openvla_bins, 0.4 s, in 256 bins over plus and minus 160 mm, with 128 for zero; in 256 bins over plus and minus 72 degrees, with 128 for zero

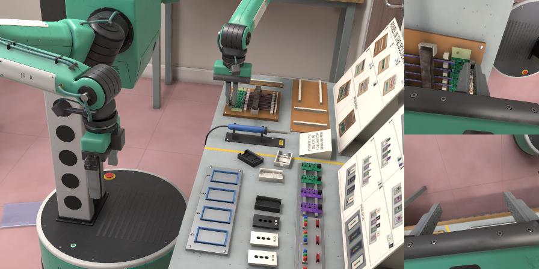R -206 86 1178, -4 85 52, 16 -51 85, 110. L 89 -107 1730, -3 85 52, -99 -11 13, 7. Base. Camera 1621, 3 -85 -52

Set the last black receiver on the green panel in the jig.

128 128 128 128 128 128 255 128 129 129 128 128 128 10 128 128 128
